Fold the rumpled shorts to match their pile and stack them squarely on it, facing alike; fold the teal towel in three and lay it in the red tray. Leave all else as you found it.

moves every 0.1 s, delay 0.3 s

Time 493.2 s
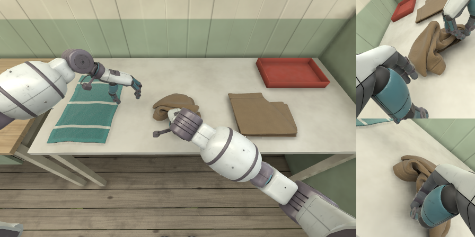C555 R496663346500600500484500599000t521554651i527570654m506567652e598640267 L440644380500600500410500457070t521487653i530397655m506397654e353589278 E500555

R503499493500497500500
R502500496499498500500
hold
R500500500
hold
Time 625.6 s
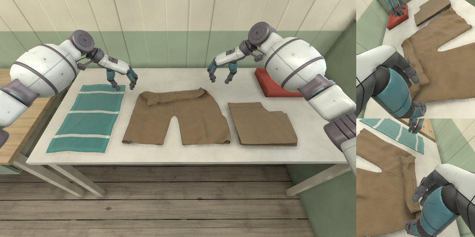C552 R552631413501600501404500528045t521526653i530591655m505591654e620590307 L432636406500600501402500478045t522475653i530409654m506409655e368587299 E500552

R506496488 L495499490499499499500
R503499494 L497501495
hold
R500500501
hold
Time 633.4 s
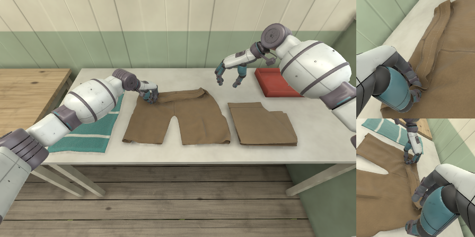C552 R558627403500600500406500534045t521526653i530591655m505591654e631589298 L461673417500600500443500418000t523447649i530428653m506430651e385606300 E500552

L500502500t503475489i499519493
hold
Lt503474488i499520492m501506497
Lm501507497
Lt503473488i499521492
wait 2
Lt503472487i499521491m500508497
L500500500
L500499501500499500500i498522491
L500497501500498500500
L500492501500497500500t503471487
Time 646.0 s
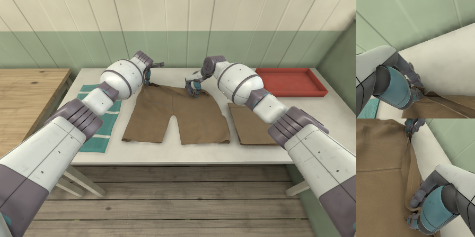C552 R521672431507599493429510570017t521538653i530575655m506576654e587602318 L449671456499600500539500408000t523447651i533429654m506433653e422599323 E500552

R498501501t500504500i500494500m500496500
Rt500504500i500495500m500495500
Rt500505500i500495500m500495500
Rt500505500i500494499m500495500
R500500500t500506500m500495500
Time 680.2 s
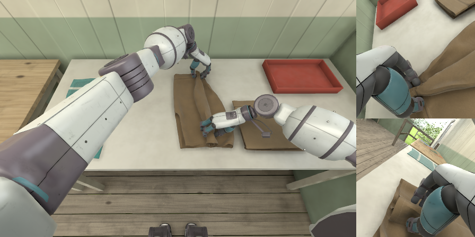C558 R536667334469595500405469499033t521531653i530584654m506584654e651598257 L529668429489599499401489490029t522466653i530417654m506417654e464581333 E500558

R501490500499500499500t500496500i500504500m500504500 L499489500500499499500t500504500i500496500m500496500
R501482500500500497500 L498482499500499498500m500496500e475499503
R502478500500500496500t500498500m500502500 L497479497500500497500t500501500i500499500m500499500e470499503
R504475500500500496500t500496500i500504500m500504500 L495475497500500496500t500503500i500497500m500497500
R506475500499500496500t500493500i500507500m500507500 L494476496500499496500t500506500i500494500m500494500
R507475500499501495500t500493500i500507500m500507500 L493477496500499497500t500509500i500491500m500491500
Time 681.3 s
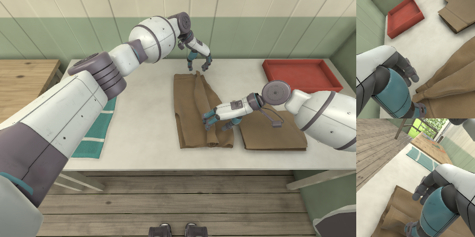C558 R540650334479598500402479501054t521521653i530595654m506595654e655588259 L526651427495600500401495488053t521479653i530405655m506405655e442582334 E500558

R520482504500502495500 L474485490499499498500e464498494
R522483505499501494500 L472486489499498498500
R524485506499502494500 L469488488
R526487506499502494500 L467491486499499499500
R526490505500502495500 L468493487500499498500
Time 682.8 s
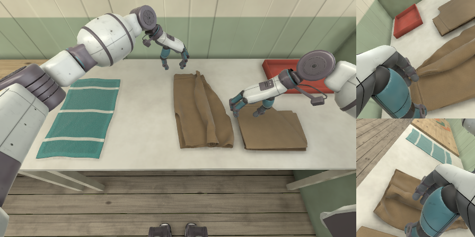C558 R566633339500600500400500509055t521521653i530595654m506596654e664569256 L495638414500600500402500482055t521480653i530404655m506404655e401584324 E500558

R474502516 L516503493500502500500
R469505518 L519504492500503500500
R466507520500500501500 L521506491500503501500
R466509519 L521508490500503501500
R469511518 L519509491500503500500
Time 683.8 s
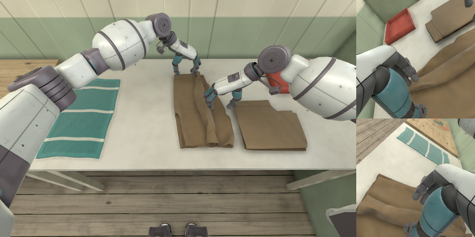C558 R541638353499600499400499509055t521521653i530595654m506596654e648588277 L510642407499600499401499489054t521479653i530405655m506404655e408586325 E500558

R485518508501499501500 L512516497501503501500
R488519506 L511517498e511504502
R491521504 L510518499500502500500
R493524504500501501500 L508520500500501501500
R493528503 L507524500
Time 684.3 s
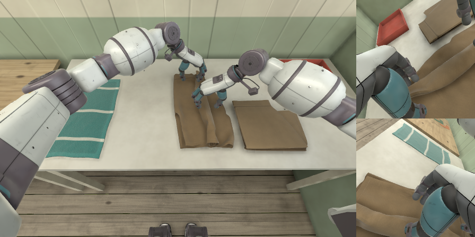C558 R531647359499600500400499508055t521521653i530595654m506596654e639594284 L517650404498600500400498494054t521479653i530405655m506404655e414590326 E500558

R495529502501501501500 L506525500
R498527502 L504522500
R499521501501501500500 L503517500500500501500
R499516500 L502513499
L501507500
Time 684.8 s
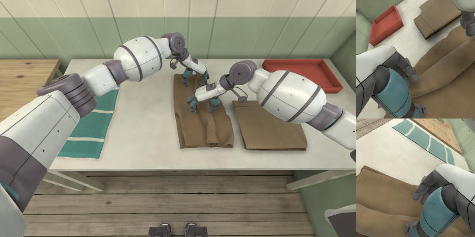C558 R527660361497600499400497509055t521521653i530595654m506596654e634601284 L521661404497600500400497495054t521479653i530405655m506404655e420594326 E500558

R500503500
hold
hold
hold
hold
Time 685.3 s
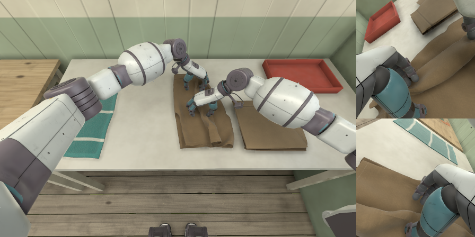C558 R526667361497600500400497509055t521521653i530595654m506596654e633603283 L522667404496600500400496496054t521479653i530405655m506404655e423596325 E500558

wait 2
R500502500 L500502500
R500504500t501500501 L500504500
R500506500 L500506500
R501506501500500501500 L500505500
R501506500 L500505500
R500505500 L500506500
R500505500 L500507500i500499500
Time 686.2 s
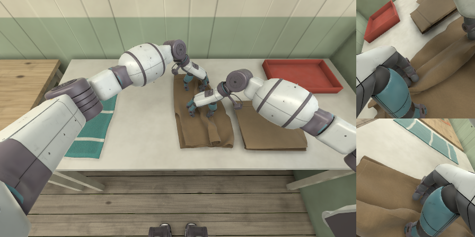C558 R526668361497600500400497509055t522521654i530595654m506596654e633604283 L522668404496600500400496495054t521479653i530405655m506404655e423596325 E500558

R500499500 L500499500
Rt500499499
Li500498500
hold
L500500500
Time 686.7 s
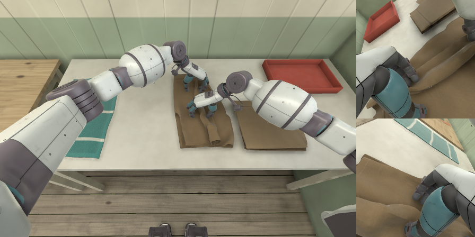C558 R527669361497600500400497509054t522521654i530595654m506596654e632605283 L522669404497600500400497495054t521479653i530405654m506405654e424597325 E500558

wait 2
Lm500501500
Li500499501
Rt500502500i500497500m500497500 Lt500498500i500502500m500503500
R501500500t500505500m500498500 L501500500t500496500m500501500
R502500500t500500501i500499500m500499500 L502501500t500499500m500501500
R503500500t500502500i500498500m500497500 L502501500t500497500i500504500m500503500
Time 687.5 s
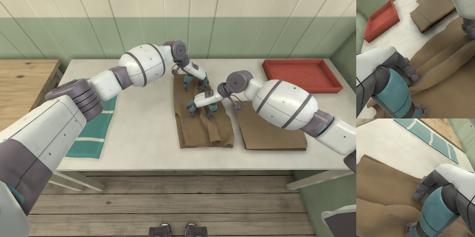C558 R527669361496600500401496509055t522521653i530595654m506596654e633605283 L522669404496600500400496495054t521479653i530404655m506405655e424597325 E500558

R503500500t500504500i500495500m500495500 L502501500t500493499i500505499m500503499
R503500500 L503500500t499500500i500500501m500501500
R502500500t500504500i500495500m500495500 L503500501t500499500i500501500m500503500
R502501500t499503500i500496500m500496500 L502500501t500498501i500503501m500504501
R502501500t499503500i500496500m500495500 L502501500i500505500m500504500
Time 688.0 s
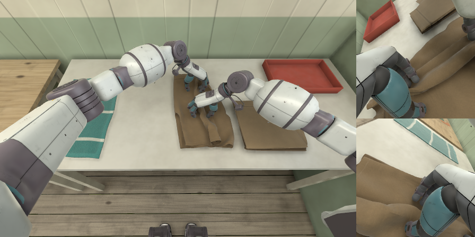C558 R528669361496600500401496509046t522525653i530591654m506591654e633604282 L523669404496600500400496495045t522474653i530409654m506409654e424597325 E500558

R503500500t500503500i500496500m500496500 L502501500t500496500i500505500m500505500
R503500500t500504500i500496500m500495500 L502501500t500495500i500506500m500505500
R503500500t500504500i500496500 L502500500t500495500i500506500m500505500
Rt500504500i500495500m500495500 L502500500t500495500i500506500m500505500
R502500500t500504500 L502500501t500495500i500505500m500505500
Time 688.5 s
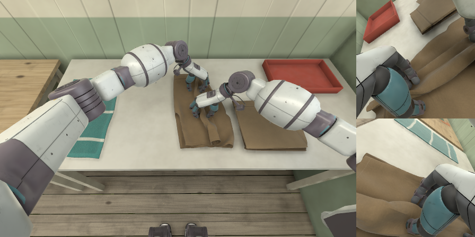C558 R529669361496600500401496509034t522530653i530584654m506584654e634604282 L524669404496600500400496496037t522471654i530413655m506414654e425597325 E500558

R502500500t500504500i500495500m500495500 L502501501t500496500i500506500m500505500
R503500500t499504500 L502501500t500495500m500504500
R503500500t499504500i500495500m500496500 L502500500t500495500i500505500m500505500
R503500500t499504500m500497500 L502500500t500495500
R502500500t500504500i500496500m500495500 L503500500t500495500i500505500m500505500
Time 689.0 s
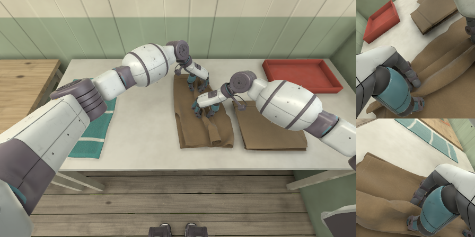C558 R530669361496600500401496509022t522536653i530578655m506578654e634604281 L525669404496600500400496495022t522464653i530422655m506421655e426597325 E500558

R502500500t500504500i500497500 L503501500t500495498i500505498m500502499
R503500500t500505500i500495500m500495500 Lt501481494i499514495m500506497
R503500500t500505500i500494500m500495500 L502500500t503470488i499521492m500510496
R502500499t500505500i500494500m500494500 L502500500t503470486i499520491m500511495
Rt500506500i500493500m500494500
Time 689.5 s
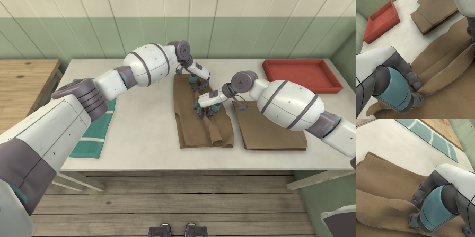C558 R531669361496600500401496509011t522541653i530572655m506572655e635603281 L527669404496600500400496495008t522456653i530429655m506428654e427597325 E500558

Rt500507499i500493499m500493499 Lt504470486i500521490
Rt500506499i500493498m500493498 Lm501508497
Rt502517494i499487495m500492496 Li503522491
Rt504531488i498480491m501489494 Lt506470487
Rt506540482i498474488m502486492 Lt505469486i504523490m501508496
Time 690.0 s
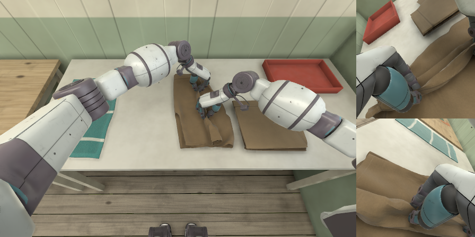C558 R532669361496600500401496509002t521544654i530566656m506567656e636603280 L527669404496600500400496495000t520451651i526431654m505433652e428597326 E500558

Lm501508496
hold
R500501500 Lt502469486
Li494522490m500506498
hold
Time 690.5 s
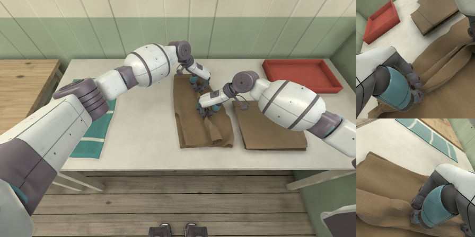C558 R532669361496600500400496509000t519546654i529563655m508564655e636603280 L527669404496600500400496495000t524450652i534432654m506434652e428597326 E500558

hold
Lt502472487i491521491
hold
Lm501506497
Lt503471486i493523489m501507497
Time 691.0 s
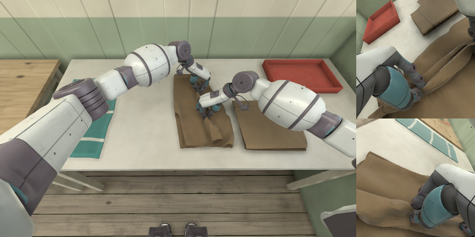C558 R532669361496600500401496509000t519546654i530563655m508564655e636603280 L527669404496600500400496495000t524447651i538434654m505437652e428597326 E500558

R500500500 L500500501
R500498500 L500498501i494524489
R501495500 L500495501
R502491500 L500492500
R502488500 L501490500i496525488
R503487500 L502489500
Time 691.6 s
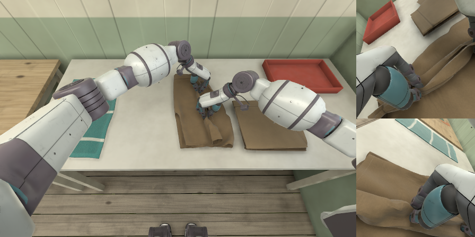C558 R532669361496600500400496509000t519546654i530563655m508564655e636603280 L527669404496600500400496495000t522446651i533432655m505437652e428597326 E500558

R504488500 L502490500
R505490500 L503491500
R506492500 L504492500i498526488
R508493500500501502500 L505493500
R510494500500501503500 L505495500
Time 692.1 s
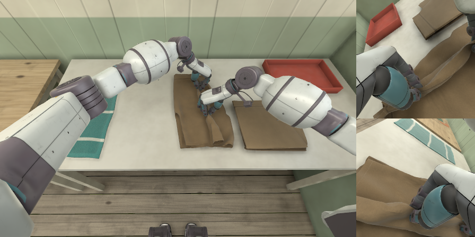C558 R534663361496600501400496509000t519546654i530563655m508564655e637600280 L528664404496600500400496495000t521446651i531431655m505437652e427595326 E500558

R513496499500500504500 L507496500
R514497499500500505500 L510496500
R515498499500500505500 L511496500
R516498500501500505500 L511497500
R515499499501500505500 L510498500e507496503
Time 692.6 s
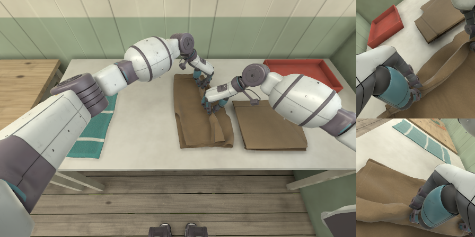C558 R538659361493600501401493510000t519546654i530563655m508564655e641598278 L530660404496600500400496495000t521447651i530431656m505437652e428594327 E500558

R514500500500501505500 L510499500e507495503
R513501500500501505500 L509500501501500501500
R512504499500500505500 L509503501500500503500
R511506499501500505500 L508506500500500504500
R511508499501500505500 L509507501500500504500
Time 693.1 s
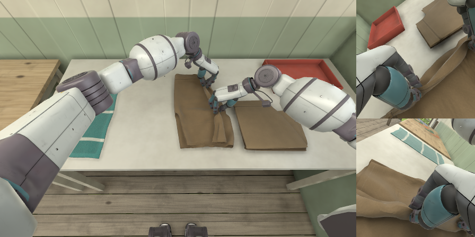C558 R545658361484599502402484510000t519546654i530563655m508564655e645597272 L536659404496600500400496495000t521447651i530431656m505437652e432592329 E500558

R511510500500500504500e503502493 L508509501500500503500
R510512499500500504500e501502494 L507510500500501503500
R508512500500500504500 L506511500500501503500
R506510500501500503500 L506508501501500503500
R505510499500500502500 L503509500
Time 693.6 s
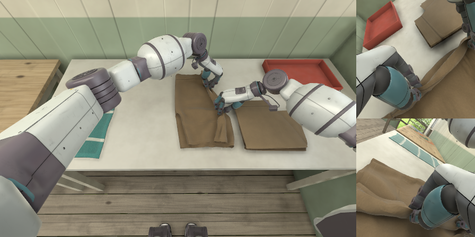C558 R550661361475597502404475510000t519546654i530563655m508564655e646599267 L540662404491600499401491495000t521447651i530431656m505437652e439591330 E500558

R503507499500500502500 L502506500500500501500
hold
L500500501
hold
hold
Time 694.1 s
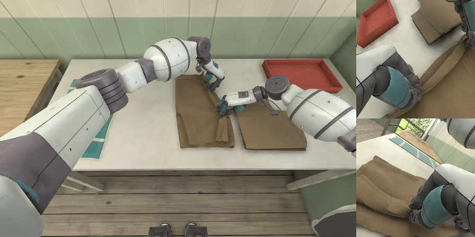C558 R553666361469595503405469509000t519546654i530563655m508564655e645601265 L543667404487599499401487496000t521447651i530431656m505437652e444592330 E500558

hold
Rt507537484i499477489m499488493 L500502501501500497500t504473487i498525488m501506497
R501501499t505527490i499485493m499492495 L501505501501500493500t502483494i499517493m501503500
R500500498t503509497i500501498m498501498 L502507500501500492500t500501500i498503498m501494502
R500499499t503497499i501511500m499509499 L504506500500500493500t499513502i498493499m500488502
R500497500t503491500i501515500m499512500 L506503500500500495500t499519502i498489499m500483502
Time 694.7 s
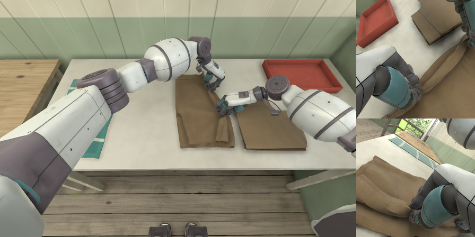C558 R553667361469595503405469509000t519546654i530563655m508564655e645601265 L543667404488599500401488496000t522447651i531431656m505437652e444592330 E500558

R501496500t503485500i500518499m499516499 L506504500500500496500t500523501i499484499m500481501
R500496500t501487500i500512499m500511500 L507502500501501497500t500512500i499490500m500490500
R500495500t500494500i500505500m500505500 L507500500t500504500i500496500m500497500
R499495500i500500501 L508500500500500499500t500499500
R499495500 L507500501i500501500
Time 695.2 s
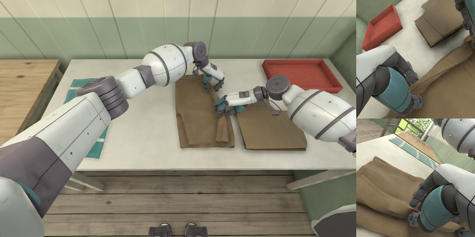C558 R553666361469595503405469509018t521539653i530578654m506578654e646601264 L546670404499600500400499496024t521464653i530420654m506419654e443597327 E500558

R499495500t500501500m500499500 L507501501t500499500m500501500
R500494500 L507500501500500499500
R500493500 L508500500t500497500
R499494500 L508500500t500494499i500503500m500501500
R499493500 L508500501t500492498i500504499m500502499
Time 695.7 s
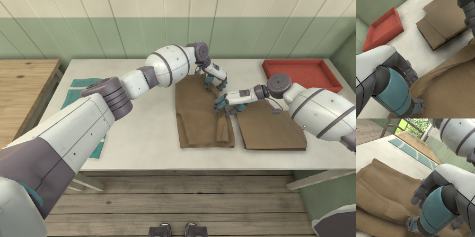C558 R553663361469595503405469509029t521533653i530583655m506583654e646600265 L549670405501600500400501496031t522468653i530417654m506416654e447597327 E500558

R499493500 L508500502500500499500t500495499
R499492500 L508500501t500498500i500501500m500501500
R498492500 L508501501t500501501i500499501
R498491500 L508500501t500506501i500497501m500498501
R498492500 L508499501501500499500t500507501
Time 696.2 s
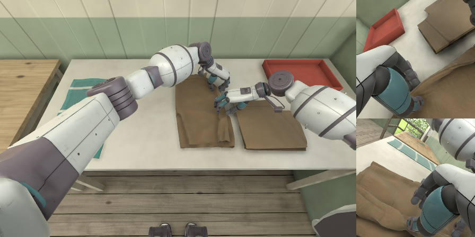C558 R553660361469595503405469509028t522534653i530583655m506582654e647599265 L553670405502600500400502496022t522462652i530420654m506418653e451597327 E500558

R499495500 L505500501
R500498500 Lt500503500i500499500
hold
hold
R502496498500500498500 L501494500
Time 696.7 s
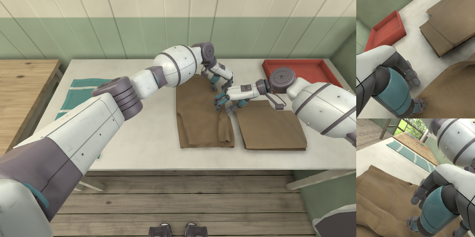C558 R552656361469595503405469509028t522534653i530583655m506582654e648597265 L557670406503600501400503496031t521469653i530417655m506417654e454597327 E500558

R505491495500500497500 L501487499500499501500t500499500e493493505
R508483491500500495500 L501477499500498501500t500498500e489489507
R511480488499500493500t500497500i500502500m500503500 L500472497499497502500t500501500i500497500m500497500e488488507
R511479486499500492500t500494500i500506500m500506500 L500471496499496502500t500504500i500494500m500494500e488489507
R510481486499500492500t500491500i500509500m500509500 L500472496499497502500t500508500i500491500m500491500
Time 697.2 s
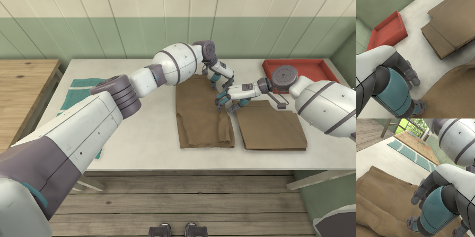C558 R553653359472596503405472510028t522534653i530583655m506582654e649595264 L557666406502600501400502495032t521469653i530417655m506417654e453596328 E500558

R509486485499500494500t500492500i500508500m500508500 L498479496499498501500t500507500i500493500
R508488486499500496500i500505500 L495482496500498500500
R508491487499500497500e510484493 L491485495
R508491487499499498500 L487485495500499500500
R507491487499499498500 L482486495499499500500
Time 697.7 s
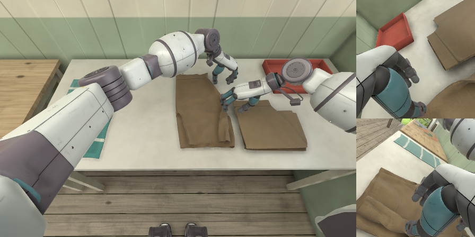C558 R559644352484599502402484510047t521525653i530592655m506592654e656585261 L557653404500600500401500490048t521476653i530408655m506408654e447590331 E500558

R507493487500500498500 L479487494499499500500
R506494487500500497500 L475488493500499500500
R506494487 L472489493500498500500e467497496
R505493488499499498500 L468489492e465496495
R505494488499500497500 L464491492499499500500e464497493
